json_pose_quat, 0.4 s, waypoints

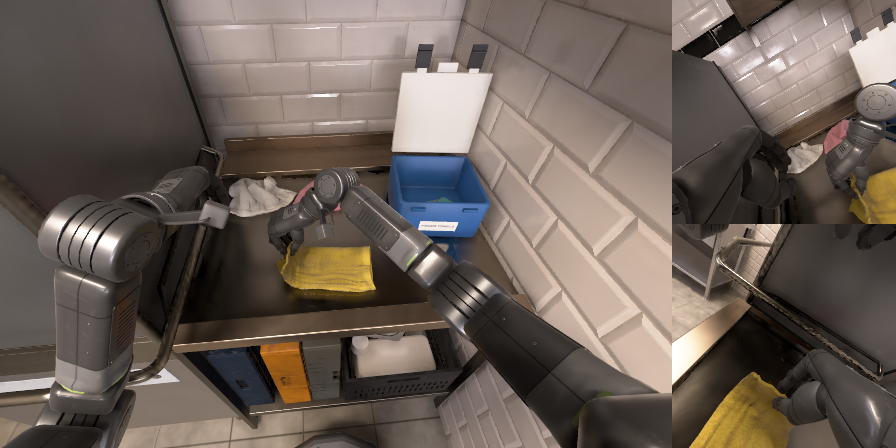R 518 65 935, 1 7 -100, 12 99 7, 0, tips 16 37 125, 21 50 125, 5 52 126, -13 47 122, -27 49 109. L 459 155 1132, 41 -18 -89, -91 -2 -42, 19, tips 15 -30 124, 21 -63 125, 4 -64 125, -12 -64 122, -28 -66 110. Base. Head -6 46. Camera 73 -6 1476, 69 -7 -72, -10 -100 0
{"right": {"position": [0.518, 0.065, 0.935], "rotation": [0.003, 0.059, 0.998, 0.035], "gripper": 0.000, "thumb": [0.016, 0.037, 0.125], "index": [0.021, 0.050, 0.125], "middle": [0.005, 0.052, 0.126], "ring": [-0.013, 0.047, 0.122], "little": [-0.027, 0.049, 0.109]}, "left": {"position": [0.459, 0.155, 1.132], "rotation": [0.088, -0.682, 0.693, -0.214], "gripper": 0.019, "thumb": [0.015, -0.030, 0.124], "index": [0.021, -0.063, 0.125], "middle": [0.004, -0.064, 0.125], "ring": [-0.012, -0.064, 0.122], "little": [-0.028, -0.066, 0.110]}, "base": [0.000, 0.000, 0.000], "head": [-0.098, 0.798]}

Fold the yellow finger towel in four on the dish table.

{"right": {"position": [0.513, 0.024, 0.941], "rotation": [0.006, 0.060, 0.994, 0.088], "thumb": [0.020, 0.074, 0.105], "index": [0.019, 0.029, 0.115], "middle": [0.005, 0.040, 0.120], "little": [-0.028, 0.050, 0.109]}, "left": {"position": [0.459, 0.154, 1.132], "gripper": 0.018, "ring": [-0.013, -0.064, 0.122]}, "head": [-0.097, 0.799]}
